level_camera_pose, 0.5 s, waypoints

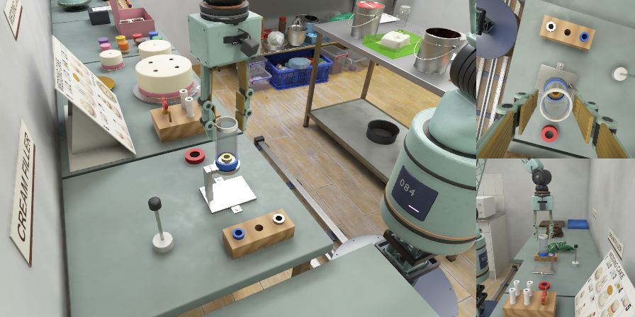R -25 423 649, 0 100 0, -84 0 -54, 65. Camera 652, 0 63 78, 100 -1 0
R494606412500600500416500446065

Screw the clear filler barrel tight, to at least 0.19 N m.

R494606412500600500415500447046
